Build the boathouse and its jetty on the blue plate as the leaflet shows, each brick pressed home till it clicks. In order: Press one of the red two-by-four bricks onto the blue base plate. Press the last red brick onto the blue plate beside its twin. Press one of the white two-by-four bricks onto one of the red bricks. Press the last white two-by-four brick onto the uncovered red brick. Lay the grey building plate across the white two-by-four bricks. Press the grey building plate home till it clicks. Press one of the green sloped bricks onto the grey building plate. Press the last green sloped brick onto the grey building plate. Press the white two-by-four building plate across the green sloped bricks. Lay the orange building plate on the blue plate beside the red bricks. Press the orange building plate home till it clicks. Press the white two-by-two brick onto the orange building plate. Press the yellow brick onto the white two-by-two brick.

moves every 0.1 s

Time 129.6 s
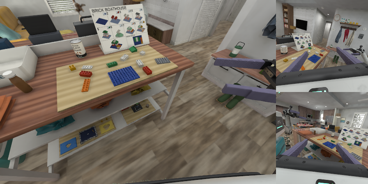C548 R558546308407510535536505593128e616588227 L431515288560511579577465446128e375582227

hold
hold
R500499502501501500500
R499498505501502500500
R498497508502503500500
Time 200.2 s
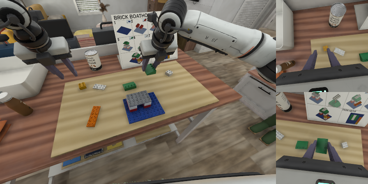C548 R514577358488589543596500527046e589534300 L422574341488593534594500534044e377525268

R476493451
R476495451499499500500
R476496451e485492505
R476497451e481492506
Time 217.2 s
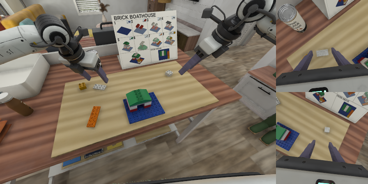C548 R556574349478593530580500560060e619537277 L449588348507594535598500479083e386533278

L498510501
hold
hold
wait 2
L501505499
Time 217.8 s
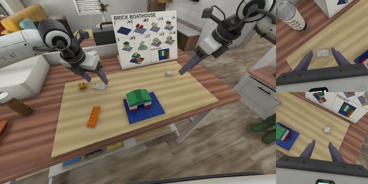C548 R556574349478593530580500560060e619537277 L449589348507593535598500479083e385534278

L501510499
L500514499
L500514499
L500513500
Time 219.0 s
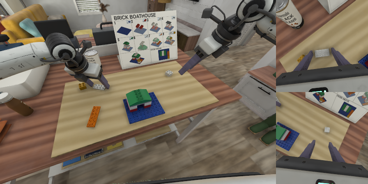C548 R556574349478593530580500560060e619537277 L449597348508593535598500479071e385538278

L500499500500500500460
L500500500500500500460
L500500500500500500490
L500500500500500500490
L500500500500500500490
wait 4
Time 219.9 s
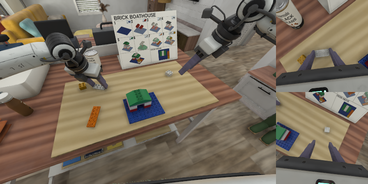C548 R556574349478593530580500560060e619537277 L449597348508593535598500479062e385538278

L500491500
L502482499500501500500
L510473495500505500500
L519469490500510500500
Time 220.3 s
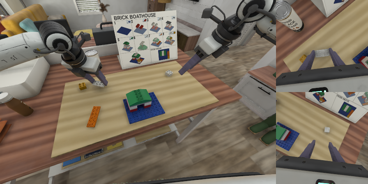C548 R556574349478593530580500560060e619537277 L452588346510593535596500474062e385535278

L526473487500515500500e506486505
L531480484500518500500
L533485483500518500500
L533486482500518500500
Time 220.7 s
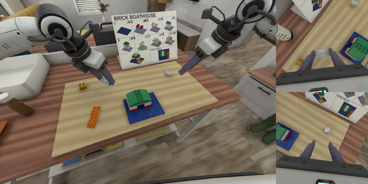C548 R556574349478593530580500560060e619537277 L465580339518593531586500450062e388531280

L533486482499519500500
L533487482499519500500
L533489483500519500500
L533490483500519499500
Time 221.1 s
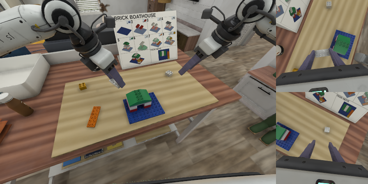C548 R556574349478593530580500560060e619537277 L479575331525594525568501427062e394529285

L533492482500518499500
L533492482500518500500
L533493482499519500500
L532495482499518499500
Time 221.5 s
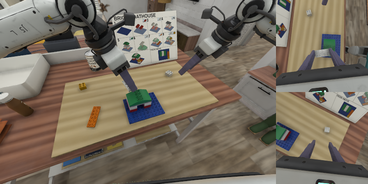C548 R556574349478593530580500560060e619537277 L493571323531594516545500411062e402528289

L528502483500516499500
L523509486500514500500
L514514492500509500500
L506515498
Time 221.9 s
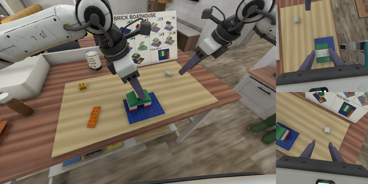C548 R556574349478593530580500560060e619537277 L501575318534594511530500405062e408530292

L501510500
hold
hold
hold
L499502500
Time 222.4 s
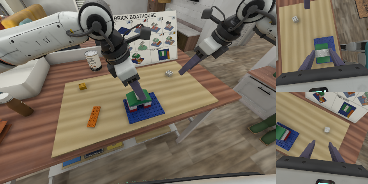C548 R556574349478593530580500560060e619537277 L502577318534593511530500405062e408531292

L499504500
L500505499
L500505500
L500504500
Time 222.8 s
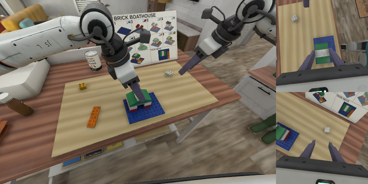C548 R556574349478593530580500560060e619537277 L502579318534593511530500405062e408532292

hold
hold
L500505500
L500508500499500501500
L500511500e500501500
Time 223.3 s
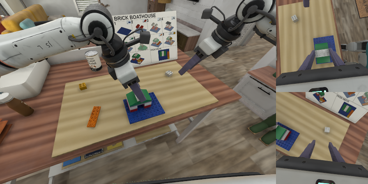C548 R556574349478593530580499560060e619537277 L502580318534593511530500405062e408532293

Re501499499 L500514500
L500516500498500502500
L500516500
L500518500
L500519500
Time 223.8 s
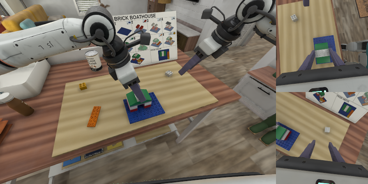C548 R556574349478593530580499560060e620537277 L502580318534594511530500405063e408532293

L500520500
L500521500
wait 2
L500513500
L500505500499500501513
L500502500
L500500500500500500500
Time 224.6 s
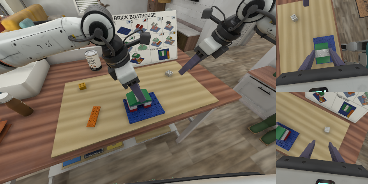C548 R556574349478593530580500560060e619537277 L502580318534594511530500405063e408531292

hold
hold
hold
hold
hold
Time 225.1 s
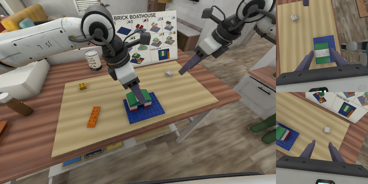C548 R556574349478593530580500560060e619537277 L502580318534594511530500405076e408531292

L500492500
L497484499500501500540
L485482495500503500500
L472485491500505501500
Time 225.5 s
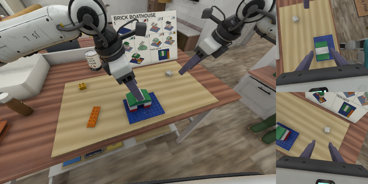C548 R556574349478593530580500560060e619537277 L497574316534594510527500404076e405529291

L460495487499508502500
L454504484499510502500
L452511484499510502500
L452514484499509502500
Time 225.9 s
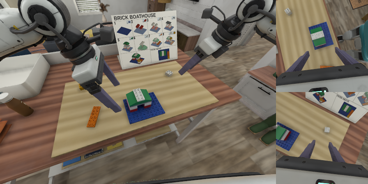C548 R556574349478593530580500560060e619537277 L477576310532595505513500401116e390532282

L452516484499509502500
L454518485499509502500
L460519487500508502500
L468520489500507502500
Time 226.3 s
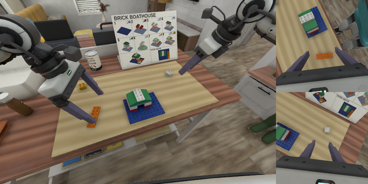C548 R556574349478593530580500560060e619537277 L459584304530595501501501400116e376537268

L481519493
L492516498
L498510500
hold
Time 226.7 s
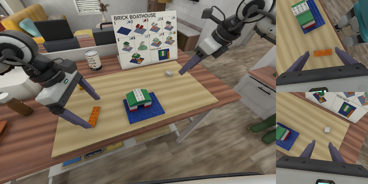C548 R556574349478593530580500560060e619537277 L455589303530595500499500400116e373540263

hold
hold
L500505500
L500510499
L500513499
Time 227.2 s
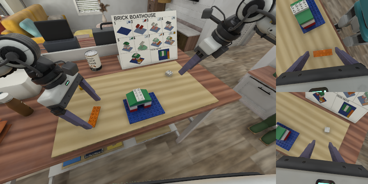C548 R556574349478593530580500560060e619537277 L455591303529596500499500400116e373541263

L500513500
L500512500
L500510500
L500506500500501500500
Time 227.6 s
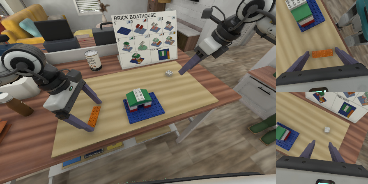C548 R556574349478593530580500560060e619537277 L455597303530596500499500400116e373543262

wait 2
L500500500500500500460
L500500500500500500460
L500500500500500500460
hold
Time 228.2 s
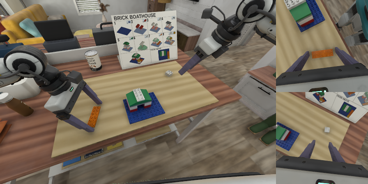C548 R556574349478593530580500560060e619537277 L455597303530596499498500400108e373543263

hold
L500500500500500500460
L500500500500500500490
L500500500500500500490
L500500500500500500490
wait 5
L500491500
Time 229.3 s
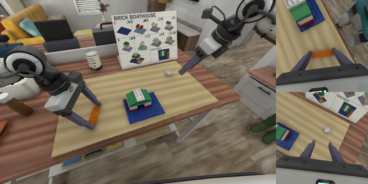C548 R556574349478593530580500560060e619537277 L455597303529596499498500400094e373543263

L502482501500499500500e503489505
L511473503500498500500
L522469504500497500500
L535472507500496500500
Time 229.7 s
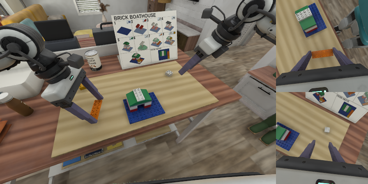C548 R556574349478593530580500560060e619537277 L462585304529596501502500400094e376538268

L544477510500495500500
L548480511500494500500
L549482511500493500500
L550484511501493499500
